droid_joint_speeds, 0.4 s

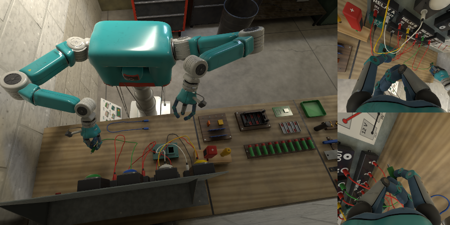R joints 92 56 -83 119 -122 78 100, 515 -167 1023, 62 -2 -78, -77 18 -61, 0, tips 0 22 80, 9 0 122, 0 -7 98, -13 0 124. L joints 126 90 -93 129 -82 66 50, 424 249 1194, 58 -18 -80, 76 -24 60, 0, tips 0 -22 80, 15 0 123, 0 8 98, -15 0 123. Torso joints 443. Base. Camera 712 187 1860, -42 1 -91, 0 100 1

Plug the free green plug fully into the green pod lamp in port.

[0.19, 0.19, 0.28, -0.02, 0.49, -0.34, -0.69, 1.00, 0.000, 0.000, 0.000, 0.000, 0.000, 0.000, 0.000, 0.000, 0.000, 0.000, 0.000, 0.000, -0.01, 0.00, 0.00, 0.01, -0.01, -0.01, 0.00, 1.00, 0.000, 0.000, 0.000, 0.000, 0.000, 0.000, 0.000, 0.000, 0.000, 0.000, 0.000, 0.000, 0.003, 0.000, 0.000, 0.000]
